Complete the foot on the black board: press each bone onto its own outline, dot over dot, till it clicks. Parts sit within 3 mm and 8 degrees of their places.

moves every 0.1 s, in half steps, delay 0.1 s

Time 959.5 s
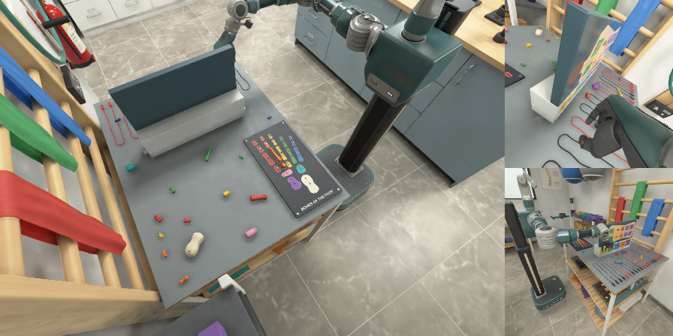C561 R468682482513598487422502438011t515528624i515565625m506543574r490540566l478539560e559631538

R397568518514466511500
R405578504511468514500
R421578494508474514500
R436572487507478513500
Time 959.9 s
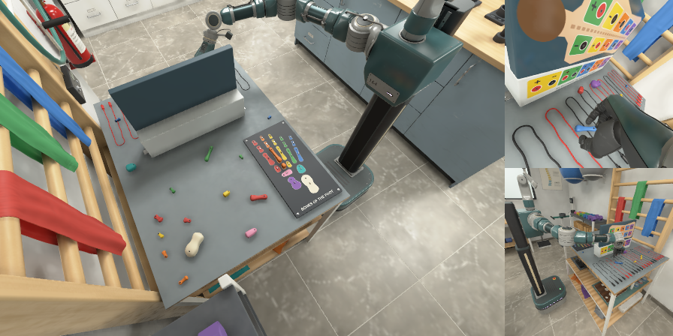C561 R446697485507600498439502421011t515528624i515565625m506543574r490540566l478539560e538636521

R455558486504484510500
R470542487503490509500
R487522493
R500506497500498503500
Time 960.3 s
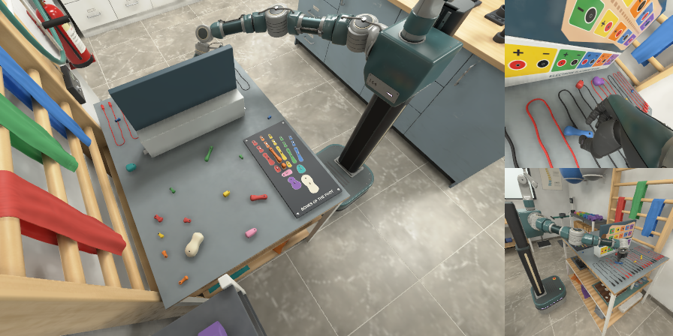C561 R436708483501600500448500415011t515528624i515565625m506543574r490540566l478539560e527644505

hold
hold
hold
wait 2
R509496497
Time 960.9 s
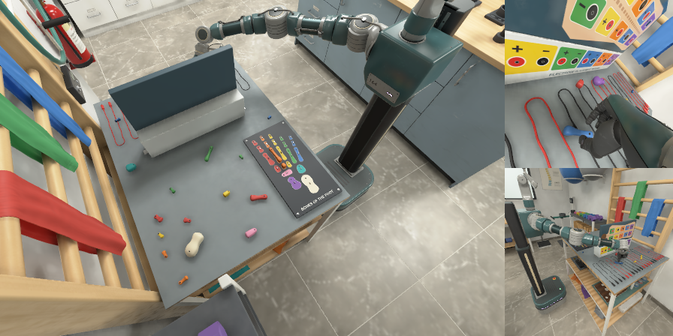C561 R436708483500600500448500415011t515528624i515565625m506543574r490540566l478539560e526644503

hold
hold
hold
R501488504507482510500
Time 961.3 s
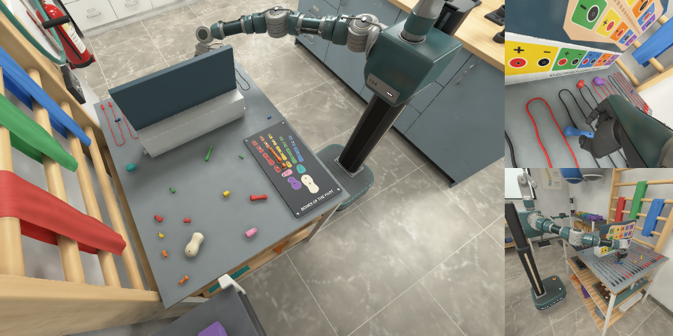C561 R436708483500600500448500415011t515528624i515565625m506543574r490540566l478539560e526644504

R497482508511464520500
R497494508511458526500
R499510510508462526500
R501510507506476517500
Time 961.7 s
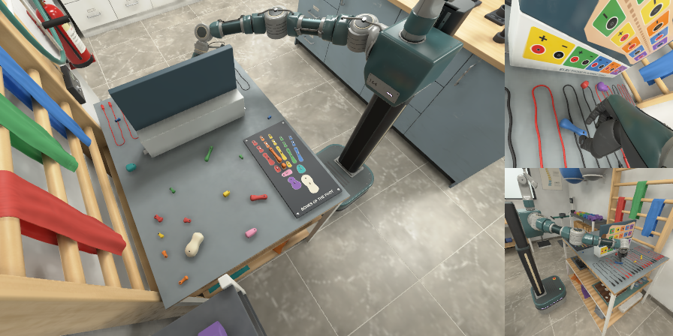C561 R434707485485599505471500404011t515528624i515565625m506543574r490540566l478539560e526644502

R504502501
hold
hold
hold
R510508490e497498497
